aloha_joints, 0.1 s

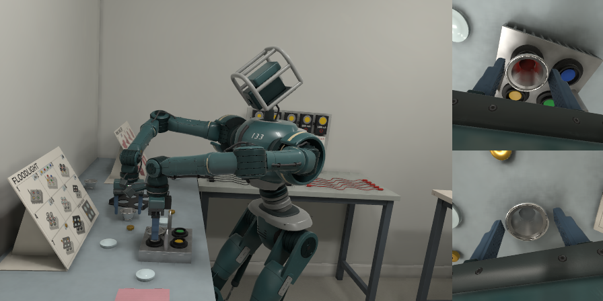R joints 98 42 -117 94 -85 68 -22, 487 -220 38, 0 1 -100, 95 -31 0, 74. L joints 97 21 -107 86 -82 76 40, 494 69 80, -1 -1 -100, -39 -92 1, 66. Torso joints 353. Base. Camera 919 1067 574, -54 -82 -20, -84 54 9
[1.691, 0.365, -1.868, 1.495, -1.424, 1.321, 0.698, 0.60, 1.718, 0.733, -2.039, 1.648, -1.483, 1.189, -0.379, 0.68, 0.353, 0.000, 0.000, 0.000]

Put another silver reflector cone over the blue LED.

[1.691, 0.365, -1.868, 1.495, -1.424, 1.321, 0.698, 0.60, 1.718, 0.733, -2.039, 1.648, -1.482, 1.189, -0.380, 0.47, 0.353, 0.000, 0.000, 0.000]
